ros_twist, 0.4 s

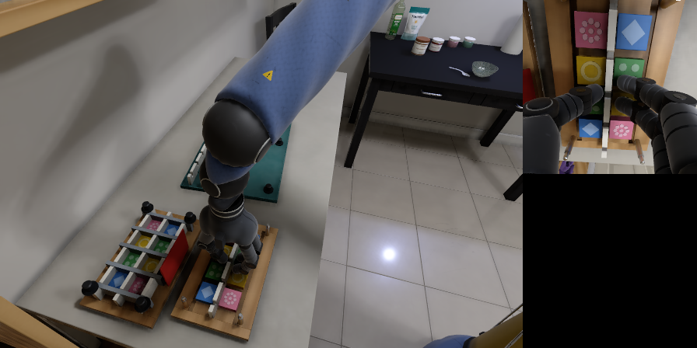R 379 -869 55, 0 -1 -100, -37 93 -1, 16, tips 0 -20 177, 15 18 179, -15 18 178. Base. Camera 598 -643 623, -58 -41 -70, -60 80 3

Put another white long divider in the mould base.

twist: {linear: {x: -0.010, y: -0.016, z: 0.055}, angular: {x: 0.00, y: 0.00, z: 0.00}}
gripper: {position: 0.016}
thumb: {thumb_x: 0.000, thumb_y: 0.000, thumb_z: 0.000}
index: {index_x: 0.000, index_y: 0.000, index_z: 0.000}
middle: {middle_x: 0.000, middle_y: 0.000, middle_z: 0.000}
cmd_vel: {linear: {x: 0.000, y: 0.000}, angular: {z: 0.000}}
